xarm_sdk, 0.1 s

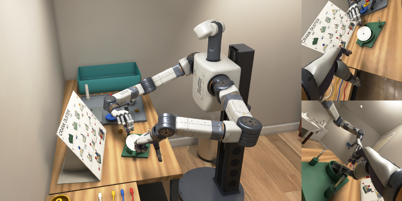R 551 157 98, -17 69 -70, -31 64 70, 24, tips 15 27 125, 23 66 125, 6 67 125, -10 40 66, -21 39 59. L 497 423 132, 0 0 -100, -64 77 0, 96, tips 15 12 123, 23 -106 124, 6 -106 125, -10 -40 66, -22 -39 60. Base. Camera 677 1453 926, -16 -88 -45, -98 20 -2
right.set_servo_cartesian([550.9, 157.2, 98.4, 134.9, 5.7, -160.2])
right.set_gripper_position(213)
right.move_thumb(15.2, 27.4, 124.6)
right.move_index(23.5, 66.4, 125.2)
right.move_middle(6.0, 66.5, 125.2)
right.move_ring(-10.1, 40.3, 66.0)
right.move_little(-21.1, 39.3, 59.5)
left.set_servo_cartesian([497.5, 422.9, 131.5, -179.9, 0.0, -140.1])
left.set_gripper_position(850)
left.move_thumb(15.2, 12.3, 123.0)
left.move_index(23.2, -105.6, 124.3)
left.move_middle(6.1, -106.2, 125.3)
left.move_ring(-10.0, -39.8, 66.1)
left.move_little(-21.7, -38.6, 59.5)
base.move(0.0, 0.0, 0.0)

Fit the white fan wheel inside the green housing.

right.set_servo_cartesian([547.7, 167.2, 88.7, 134.9, 5.7, -160.1])
right.set_gripper_position(209)
right.move_thumb(15.3, 27.4, 124.6)
right.move_index(24.0, 65.8, 125.7)
right.move_middle(6.0, 66.4, 125.2)
right.move_ring(-10.2, 40.2, 66.0)
right.move_little(-21.5, 38.9, 59.2)
left.move_thumb(15.1, 12.0, 123.1)
left.move_index(23.1, -105.7, 124.2)
left.move_ring(-10.4, -40.0, 65.6)
left.move_little(-21.5, -38.9, 60.0)
